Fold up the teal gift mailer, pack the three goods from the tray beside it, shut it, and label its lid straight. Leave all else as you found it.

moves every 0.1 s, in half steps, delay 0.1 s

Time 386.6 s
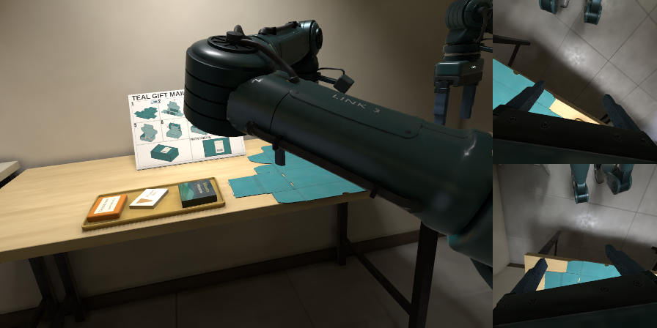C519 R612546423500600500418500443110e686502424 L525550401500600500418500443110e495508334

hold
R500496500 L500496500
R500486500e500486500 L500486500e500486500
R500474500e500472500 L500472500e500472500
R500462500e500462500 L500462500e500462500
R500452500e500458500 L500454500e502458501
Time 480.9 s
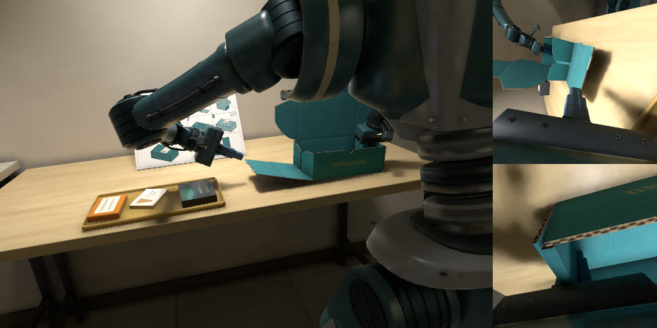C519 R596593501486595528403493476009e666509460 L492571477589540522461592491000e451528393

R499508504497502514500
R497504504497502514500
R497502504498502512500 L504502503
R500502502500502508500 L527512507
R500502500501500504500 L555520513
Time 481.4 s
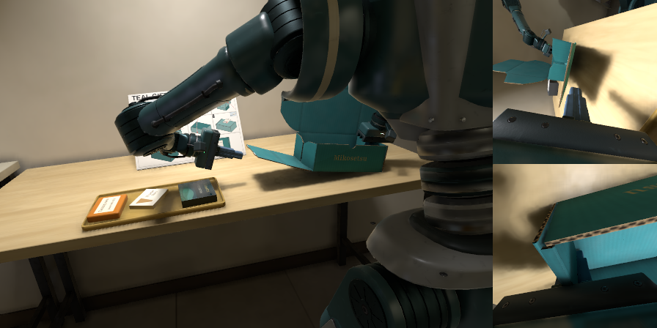C519 R595593501476594526404482477009e669510458 L493571477591534523467594492000e452530394

L568526517
L568526517e517518518
L566526517e518516522
L562522516500500500500e519516520
R500502500500500498500 L543502510
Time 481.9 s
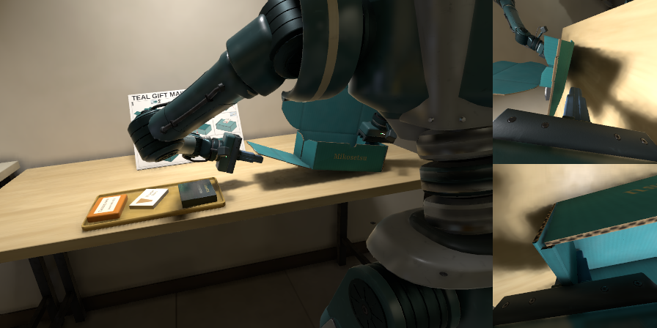C519 R595593501476593526404481477009e669510458 L511577481591534522467594492000e457535398

R500504500503500493500 L523484506
R498504500504500489500 L511484504500500502500
R498506498505500487500 L511496504499500504500
R498506500505500487500 L516502503498500508500
R498508500505500487500 L520504504498500512500
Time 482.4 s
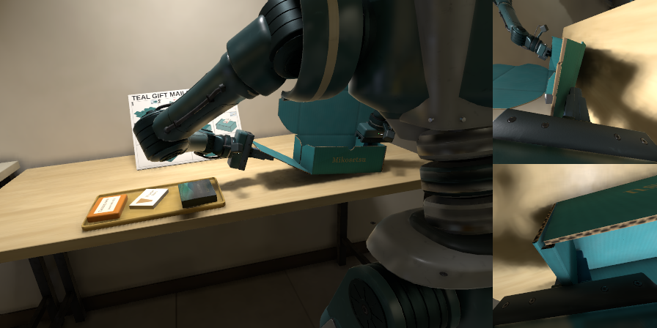C519 R595593501484595527403491477009e665509460 L517576483591536522465593492000e457534399

R498512500505500487500 L523502506495500515500
R500516500504500491500 L529498510494500519500
R500522500e487504506 L533488510494500523500
R500526500 L533482510493500525500
R500528498 L535480511494500523500
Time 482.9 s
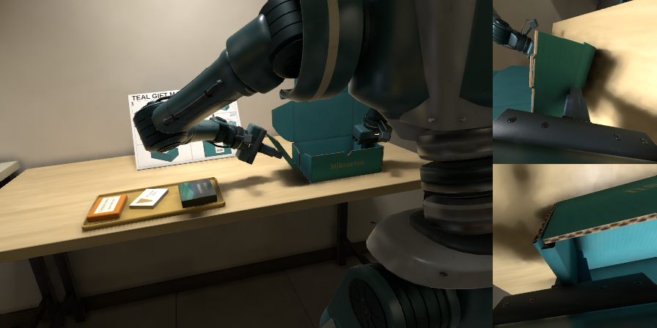C519 R595593501493595529403500477009e662508462 L524574484582553520448585488000e456528405

L535482511494500523500
L535484511494500523500e507462538
L535486511494500521500
L535486511495502513500
R500528500502500498500 L535490511499502504540
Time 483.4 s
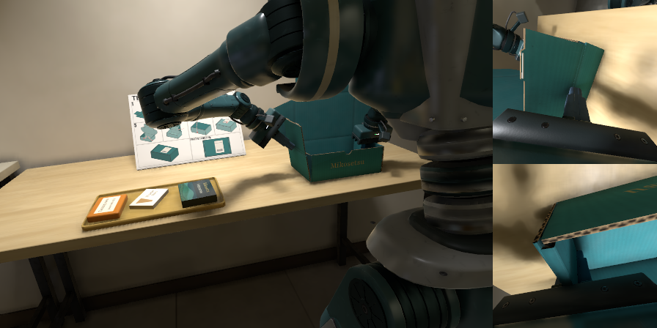C519 R595593501492595529403499477009e662508462 L533570486569570517432571484000e459520414

L535508511500500502540
L535524511497500506540
L533530510495500517540
L535534509490502531540
R496528497 L525534507488502540532
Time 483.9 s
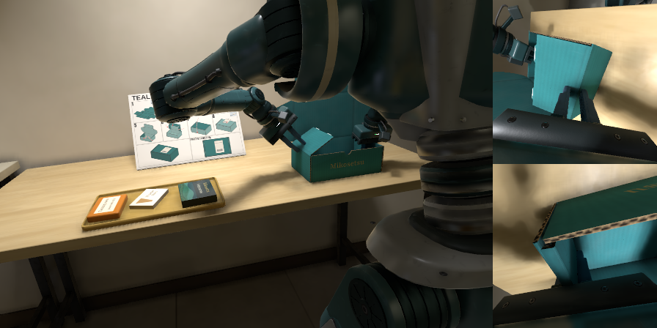C519 R595593501494595530403501477009e661508463 L540573488561578515424562482029e464517421

L518532503487500544518e548464558
L508534502487500546500e553464555
L500530502489500549493
L492528500489500549500
L492532500489500547490
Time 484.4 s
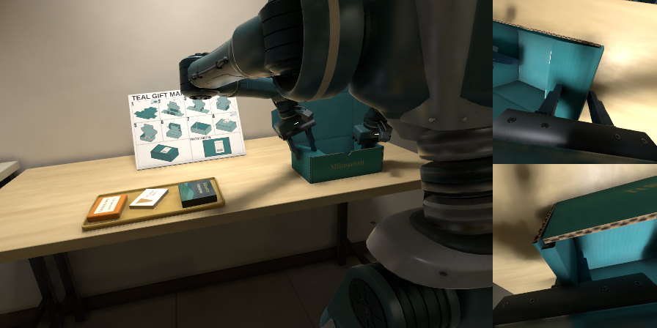C519 R595593501494595530403501477009e661508463 L542579489522597506405523478045e479509435

L492536500499498536489
L496534501512498525494
L498538500522500514500
L502536500527500509500e494502497
L502530498529500508500
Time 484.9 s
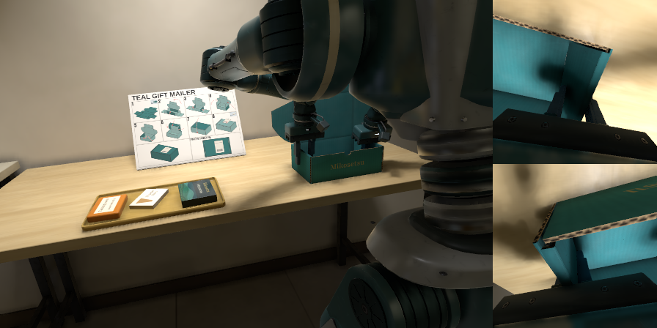C519 R595593501494595530403501477009e661508462 L540586488496599515403500477032e485508439

L502524500526500505500
L498516500514500503500
L496510499504500501492
L492506498
L490504500498500500490
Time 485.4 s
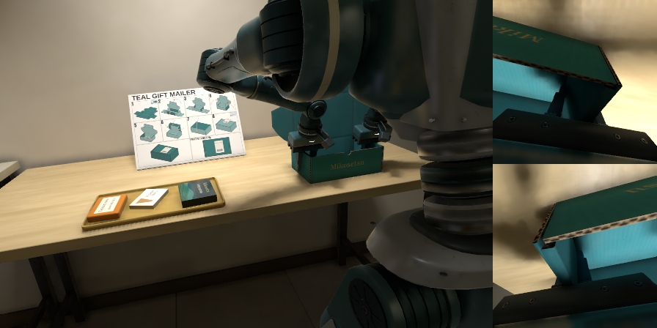C519 R595593501494595530403501477009e661508462 L540589488493595531403500476030e483509438

L490504500498500500490
L488504500498500502490
L490504500497500504490
L490506500497500506490
L492506500497500504490
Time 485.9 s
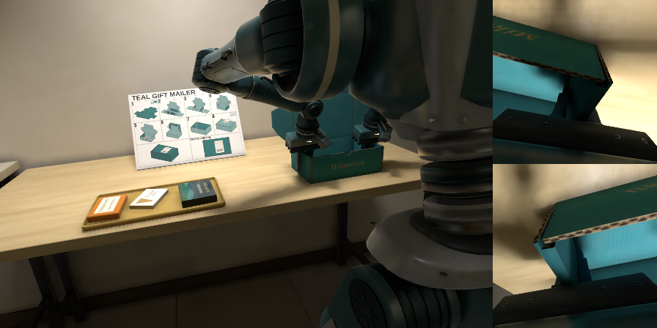C519 R595593501494595530403501477009e661508462 L539589488495595531403502477020e481508437

L494506501497500504491
L496508501497500504492
L496508501497500504492
L500506502498500502494
L502506502498498500495
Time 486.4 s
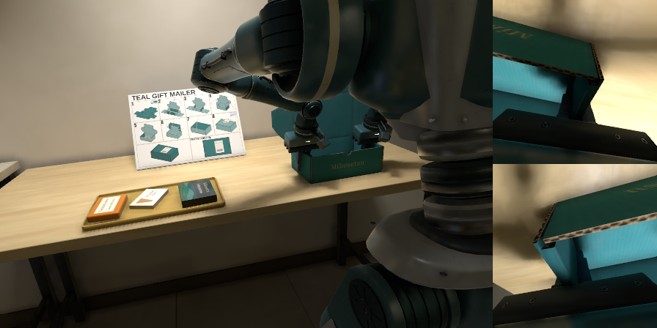C519 R595593501494595530403501477009e661508462 L538589487493595531403500477009e481508437

L502506502500498500495
hold
hold
L500510508498500498508
L498514510500502498500
L498514512
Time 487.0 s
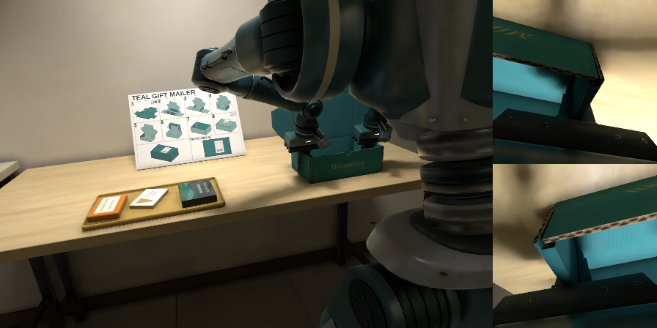C519 R595593501494595530403501477009e661508463 L538589488493595531403500478010e481509437

L498512510498502500500
L498512510
L498512508
L497518506
L495524505
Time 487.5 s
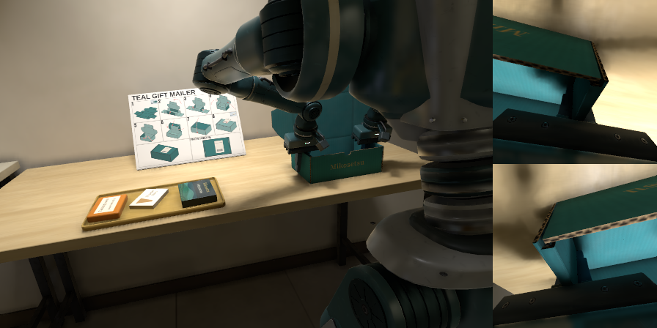C519 R595593501494595530403501477009e661508463 L537590489493595531402500478010e482509437

L493530503
L491532502
L491530502
L491530502
hold
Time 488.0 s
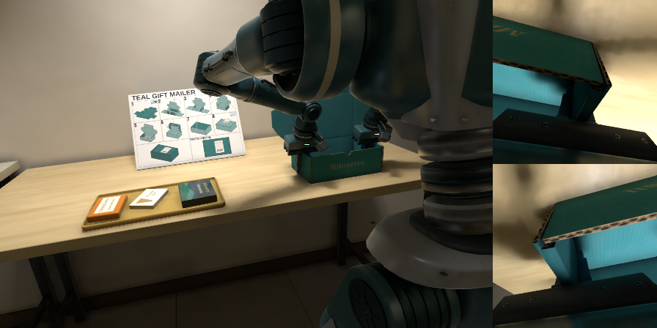C519 R595593501494595530403501477009e661508463 L537592489493595530402500478010e482510437

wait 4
R498522498 L493524503500500500490
R500518500502500502508 L493518503500500500507e500500500
R500512500 L495514505
R502506502502500502510 L497508506500500500510
R504500503502500502504 L499502506502500500504
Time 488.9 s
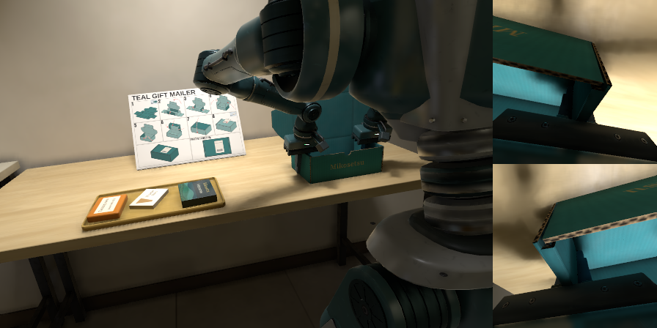C519 R595593501494595529403500477018e662508462 L537591489493595530402500478018e482509437

R503496505502502502503 L499498506
R503494505 L501494504500500500505
R501488504502500500512 L501488504500500500513
R502466502 L502470502
R502444500 L500454500
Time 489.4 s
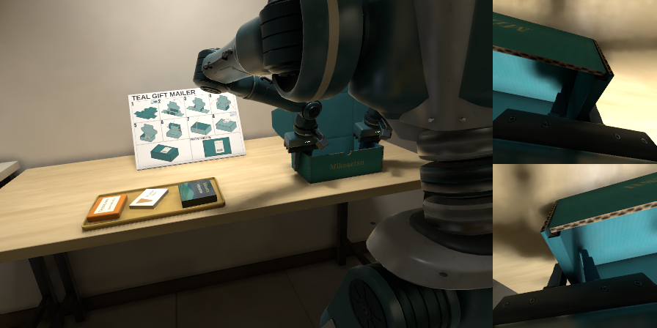C519 R596589502494595530402500478026e663507462 L538588489493595530402500478027e482507437

R500424500 L500430502
R502414500e517456495 L498416498498500500500e486452497
R516420503498490502500e529454489 L484418487492500498500e474450487
R532434504493480503504 L465434469482500497520e459460478
R553454508491468502500 L438464443471500492500e440478460
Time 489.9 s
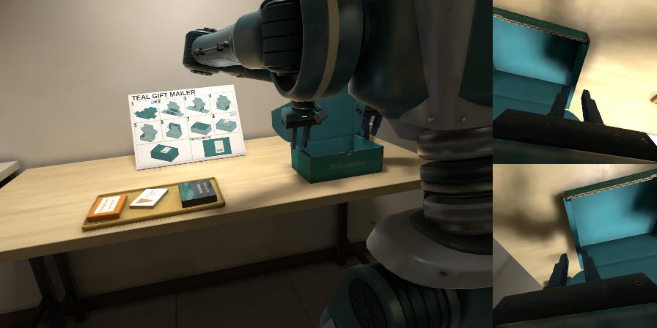C519 R599568502490596528404498471028e671496459 L534568486495597525402500478029e475496434

R571466512489456504506 L410486426461500491540
R577474511487452506500 L394502429467500492540
R578476509487452506503 L389510442476498495540
R580474509489450504500 L382516457486496497540e436502429
R578474509489450504504 L382520469494496499540e445500426
